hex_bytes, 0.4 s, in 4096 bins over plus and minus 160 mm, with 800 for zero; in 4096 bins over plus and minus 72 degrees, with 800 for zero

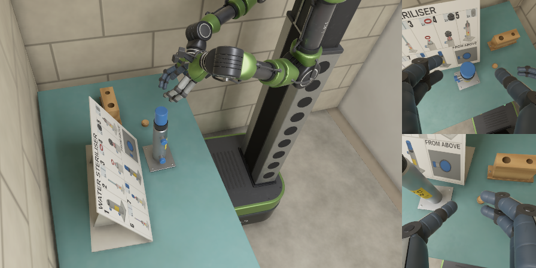R -8 971 976, -60 71 -36, -52 0 86, 31, tips 0 -25 145, 12 24 147, -12 24 147. L 9 792 813, -64 77 2, 7 3 100, 72, tips 0 45 146, 12 -44 147, -12 -44 147. Camera 1174, 9 78 62, 99 -12 0

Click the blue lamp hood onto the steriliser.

done
